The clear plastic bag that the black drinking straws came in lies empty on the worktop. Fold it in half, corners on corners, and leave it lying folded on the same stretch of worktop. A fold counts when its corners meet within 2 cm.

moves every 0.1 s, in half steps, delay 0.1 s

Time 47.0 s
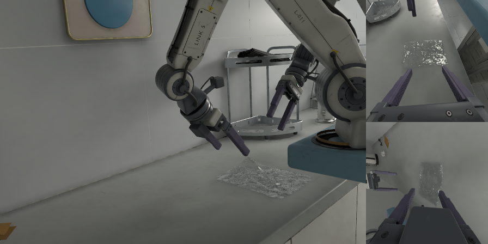C511 R564558511450574455555567550064e621448511 L526562464550574545567500426080e534454429

L498500499
R502500501
R498500499500500500480 L501500498500500500480
R489502488505500496500 L508504498501502498500
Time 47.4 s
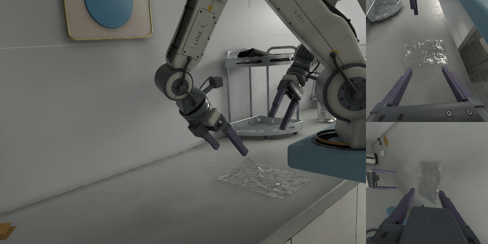C511 R565558512451574455555567550063e622448511 L525562464549575545567500426077e534454429

R473508471507500493475 L518508497501506498473
R450516445511500490500 L534516491502510497500
R426526423509500489484 L548526487504514498477
R407542404512500489500 L562540484505518496500
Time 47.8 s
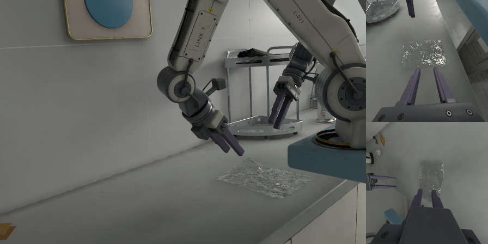C511 R559560505454579458558562553006e618447507 L529564463552573544564500423012e533454429

R396558395510500487494 L571552485505520496488
R394576391512500489500 L578564488504520493500
R397590393509500489500 L579574490503518495500
R410602406510500492500 L573582493503516495500
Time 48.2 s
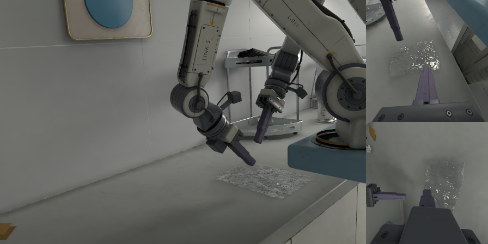C511 R543570489460584463562555557000e603453501 L540574461558571540556500417000e527459431

R425608420508500491500 L561586496502514497500
R446602443 L544582497
R466588464 L529572499
R482566484 L514556500
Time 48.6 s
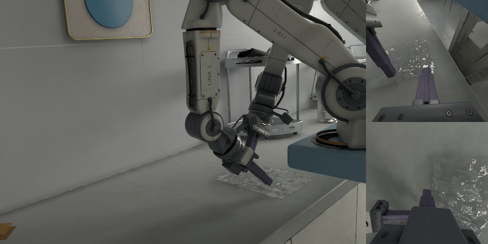C511 R533584479463587466564550558000e589461496 L548585461562569537551500414000e519467435

R492546495 L506542499
R497526498 L504526498
L506514494
L510504492
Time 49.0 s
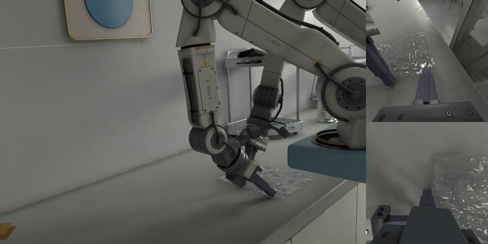C511 R532592478463587466564550558000e582468495 L549591461562569537551500414000e513474436

L513504487
L516504486
L516504486
hold
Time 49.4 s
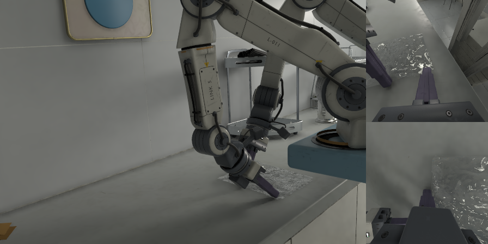C511 R532592477463586466564550558000e582468495 L552591459562569537551501414000e513474435

hold
L502504497
hold
hold
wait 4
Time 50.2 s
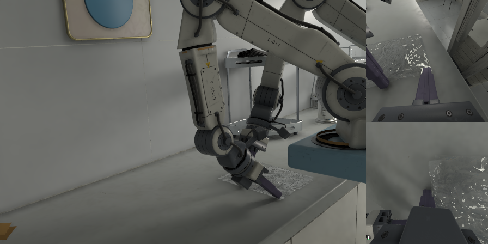C511 R532592477463586466564550558000e582468495 L552591458562569537551501414000e512474435

R498492499 L499494497497502501500
R498478499503502499500 L500478496
R498448499 L497450498497502501500
R503418502502500501500 L490420501497500501525
R519392519498500503500 L471396508
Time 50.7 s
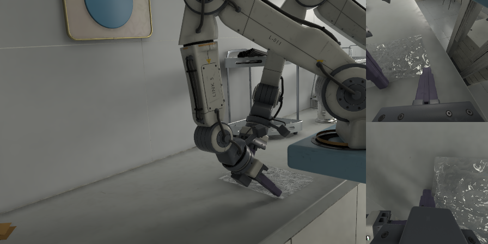C511 R532589477463587467564550558000e584466495 L552589458562570536550500414000e515471434

R543376541494500506524 L454386514500500500540
R573380569490500508500 L431392516499494502530
R597394594489500510540 L416408518498486503527
R618418614488500511524 L404432518497478505500
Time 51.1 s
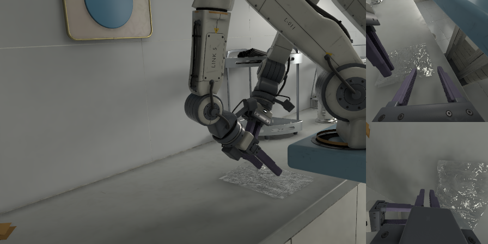C511 R536571482460585465563553557024e599454496 L546573459561570536551500414055e528458432

R627438624487500513524 L400454520496474507500
R624458618488498511500 L411472518496474507500
R609472601491498511500 L428484517494476506500
R576486567493498507500 L453492511497482505500
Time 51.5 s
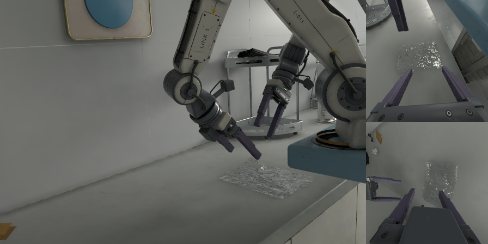C511 R555560501455580460559561553064e617447504 L531564462554573541561500421080e534454429

R543494536
hold
L497500501500498500500
hold
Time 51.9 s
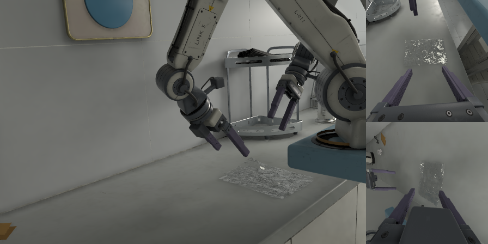C511 R564558509452577457556564552064e622447508 L526563464549575544567500426080e534454429

L500500500
R497500501500502500480
R489504498500504500500
R474508493500506500472
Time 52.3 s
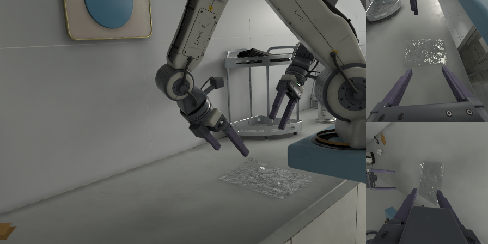C511 R564558509452577457557564552044e622447508 L526563464549575544567500426080e534454429

R441518482499504502500
R407530472498502503484
R378546461497500505500
R365560456495500504494
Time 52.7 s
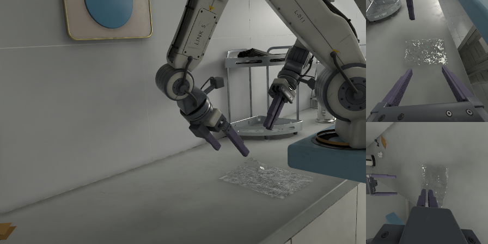C511 R555561506451576457557565550006e617448509 L526563464549575544567500426080e534454429

R366576454
R374588457
R394594462
R414596468
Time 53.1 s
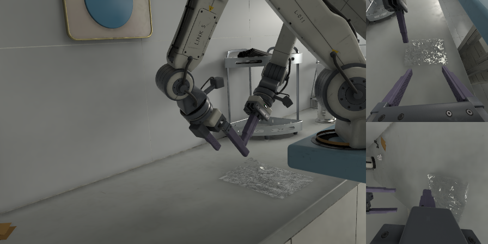C511 R532574499451575456556566549000e594462511 L526563464549575544567500426080e534454429

R442588476
R463578484
R481564493
R492550497
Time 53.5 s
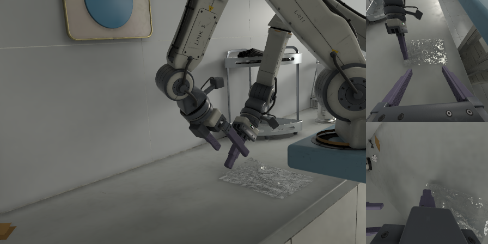C511 R525586496450575456556566549000e585470512 L526563464549575544567500426080e534454429

R497534501
hold
R500508500
hold
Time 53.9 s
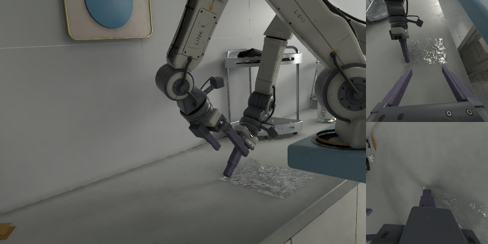C511 R524591495450574456556567549000e581475513 L526563464549575544567500426080e534454429

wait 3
R501492498
R504478498
R508450495
R515420498
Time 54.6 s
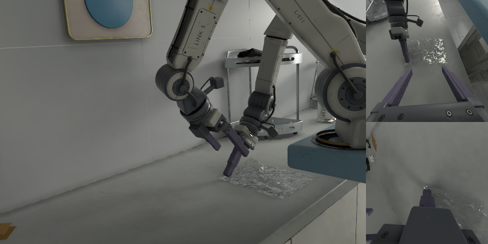C511 R525590495450575456556567549000e583473512 L526563464549575544567500426080e534454429

R536394506
R562380518502500501524
R596384532
R626398543500500500535
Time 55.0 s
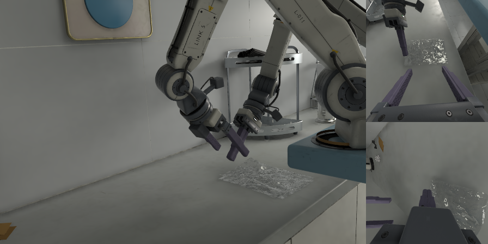C511 R531574497449575457556567549024e596459509 L526563464549575544567500426080e534454429

R649418556501500498500
R662438561502500497516
R656456560503500495500
R639472554
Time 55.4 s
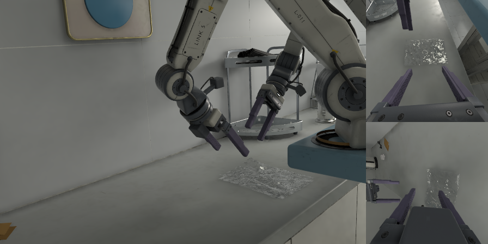C511 R553561505449575458556566549064e616449509 L526563464549575544567500426080e534454429

R595486536
R554494520500498496500
hold
R508500503
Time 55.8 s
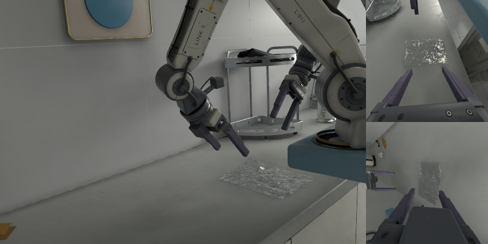C511 R567558511451576458558565550064e624446509 L526563464549575544567500426080e534454429

hold
hold
hold
hold
